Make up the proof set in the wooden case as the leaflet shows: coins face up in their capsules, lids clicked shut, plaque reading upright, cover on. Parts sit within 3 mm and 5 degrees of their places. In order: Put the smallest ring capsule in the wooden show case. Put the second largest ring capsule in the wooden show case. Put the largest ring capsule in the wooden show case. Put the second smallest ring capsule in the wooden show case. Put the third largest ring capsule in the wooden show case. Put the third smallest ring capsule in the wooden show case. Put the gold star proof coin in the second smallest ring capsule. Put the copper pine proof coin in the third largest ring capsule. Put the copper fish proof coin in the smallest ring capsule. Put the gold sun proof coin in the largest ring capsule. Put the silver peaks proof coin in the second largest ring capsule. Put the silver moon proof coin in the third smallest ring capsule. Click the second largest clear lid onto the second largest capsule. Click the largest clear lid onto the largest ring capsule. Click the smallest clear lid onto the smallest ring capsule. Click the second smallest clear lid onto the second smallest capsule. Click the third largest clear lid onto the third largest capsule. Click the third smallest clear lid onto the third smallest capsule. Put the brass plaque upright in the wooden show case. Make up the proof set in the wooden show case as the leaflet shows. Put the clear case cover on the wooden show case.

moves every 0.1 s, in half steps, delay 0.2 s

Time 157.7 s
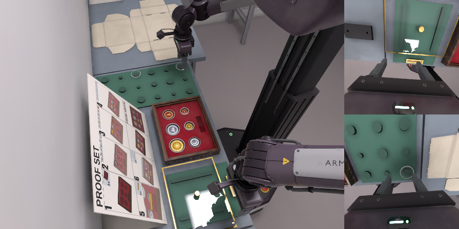C554 R516691454500600500479500598058e601611456 L548683304500600500479499598081e592561271

R500516507e493502515
Re497500510
hold
hold
hold
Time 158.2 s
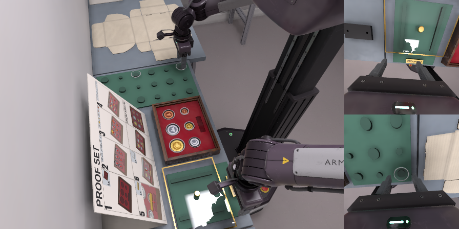C554 R516695457500600500479500598058e599611458 L548682304500600500479500598081e592561271

R500512503
R498522501
R501520502
R501516502
R501512502
hold
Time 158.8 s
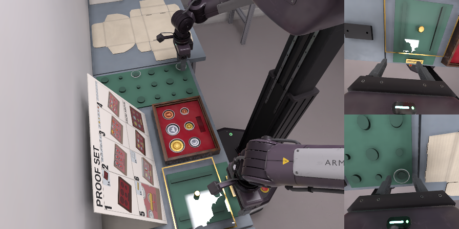C554 R516698457500600500479500598058e598612461 L548683304500600500479500598081e592561271

R501502502
R501500502498500501480
hold
hold
hold
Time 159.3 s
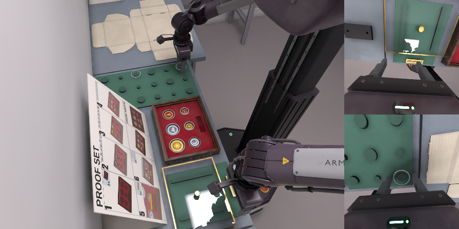C554 R516700457500600500479500598058e598612461 L548683304500600500479500598081e592561271

hold
hold
hold
hold
R501482502
R500466500
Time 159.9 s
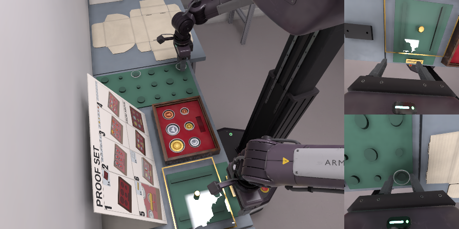C554 R516700457500600499479500598046e598612461 L548683304500600500479500598081e592561271

R499460488
R496464474
R489474451
R484484433
R482490417
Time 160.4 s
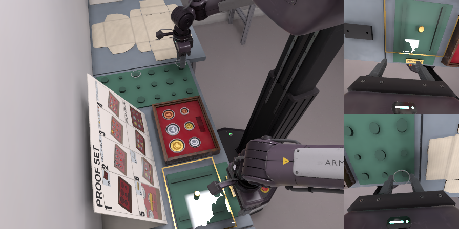C554 R515691452499600500479500598046e599611457 L548683304500600500479500598081e592561271

R482496407
R482500402
R479500402
R479500402
R480500401
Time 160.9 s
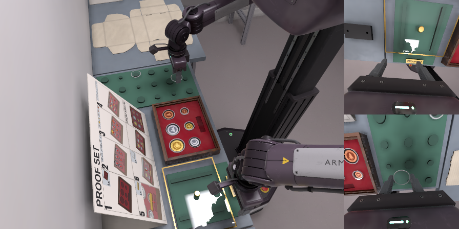C554 R509690427500600500479500598046e590615466 L548683304500600500479500598081e592561271

R480498401
R480498404
R483502414
R486508429
R489514451
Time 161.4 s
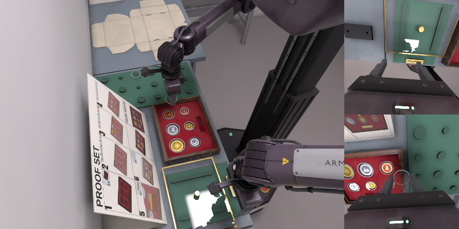C554 R504690402500600500479500598046e571622462 L548683304500600500479500598081e592561271

R493516470
R499516488
R502516499
hold
hold
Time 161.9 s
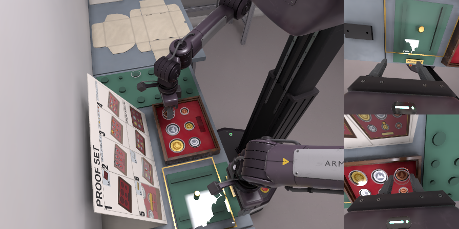C554 R501694390500600500479500598046e562624456 L548683304500600500479500598081e592561271

hold
R501506504
R501512504
R500512503
R501508502
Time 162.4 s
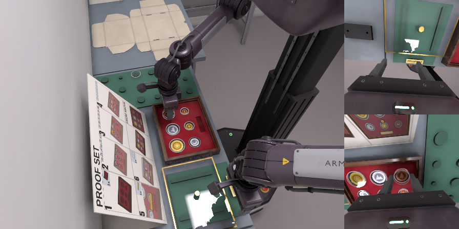C554 R501696390500600500479500598046e562624456 L548683304500600500479500598081e592561271

R501508502
R502510503
R502512503
R502516503
hold
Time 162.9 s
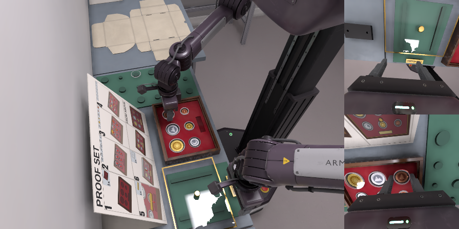C554 R501698390499600499479501598046e561624455 L549682304500600500479500598081e592561271

R502514503
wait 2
R502508503
R502500503
R502498503
R502496503
R502494503
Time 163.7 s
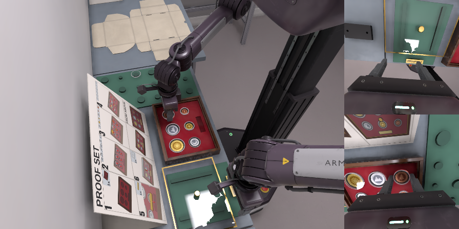C554 R501698390499600499479500598046e561624455 L548683304500600500479500598081e592561271

hold
hold
hold
R501502502
R501504502500500500510
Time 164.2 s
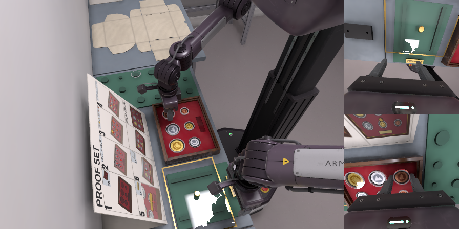C554 R501697390500600499479500598046e561624455 L548682304500600500479500598081e592561271

R501502502500500500507
hold
hold
hold
hold
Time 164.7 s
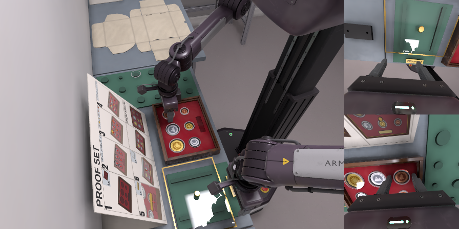C554 R501698390500600500479500598056e561624455 L548683304500600500479500598081e592561271

hold
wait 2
R500486503
R499472506
R495468513
R487470527
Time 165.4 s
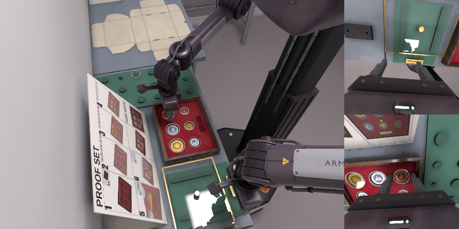C554 R501697390500600500479500598053e561624455 L548683304500600500479500598081e592561271

R474476543
R464486560
R456494573
R451498582
R449500586
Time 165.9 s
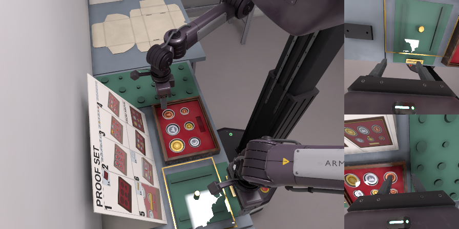C554 R494690401500600499479500598053e565623456 L548683304500600500479500598081e592561271

R449500586
R450498585
R449498586
R447498587
R450500585
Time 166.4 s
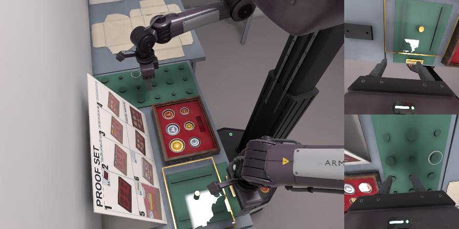C554 R480690424500600499479501598053e565623453 L548683304500600500479500598081e592561271

R456502576
R462506564
R475514545
R485518528
R493516515
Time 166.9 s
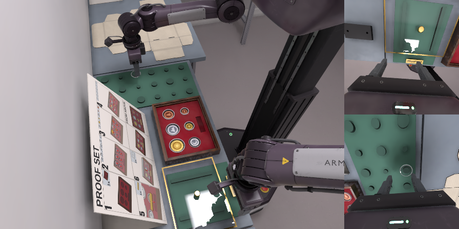C554 R467691444500600499479501598053e557624452 L548683304500600500479500598081e592561271

R499514506e485498513
R501508502
hold
hold
hold
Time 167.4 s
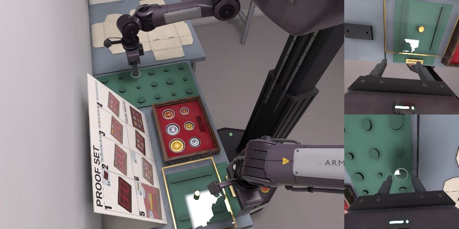C554 R466695446500600500479500598053e553623455 L548682304500600500479500598081e592561271

hold
hold
R502500499
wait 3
R501508502
R502518503
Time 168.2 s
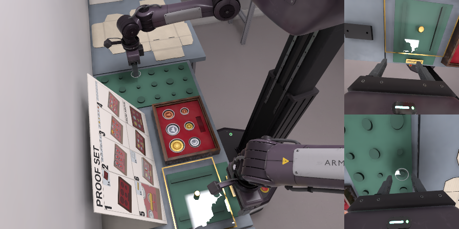C554 R466695446500600500479500598053e553623455 L548683304500600500479500598081e592561271

R502520503
R502516503
R501510502
R501504502
hold
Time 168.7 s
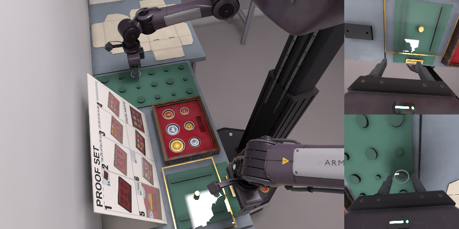C554 R466699446500600500479500598053e553623456 L548682304500600500479500598081e592561271

hold
R501500502500500500481
hold
hold
R501498502
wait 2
